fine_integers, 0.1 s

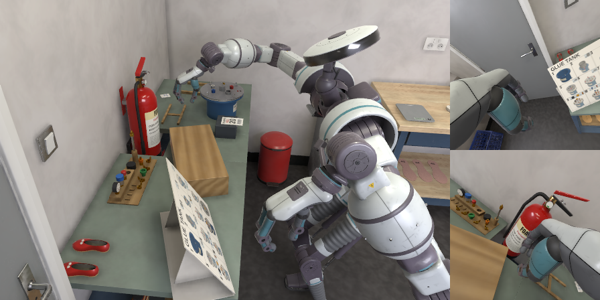R 655 -427 239, 2 0 -100, 100 -2 2, 27, tips 22 34 153, 34 81 154, 9 82 154. L 417 593 383, 0 0 -100, -97 -26 0, 40, tips 21 -27 153, 30 -88 155, 6 -88 154. Base. Camera 605 1150 1006, -7 -83 -56, -100 7 3
65535,-42678,23919,22316,21898,305,2652,2154,3440,15305,3362,8066,15420,924,8198,15408,41706,59294,38336,-24872,19146,18,4035,2110,-2746,15323,2971,-8827,15452,598,-8815,15434,0,0,0

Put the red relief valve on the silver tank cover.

68118,-37549,23182,22336,21925,276,2885,2150,3327,15342,3361,8190,15449,978,8297,15447,41719,59298,38295,-24876,19151,-3,4063,2102,-2699,15323,2968,-8843,15455,601,-8818,15430,-5,-8,0
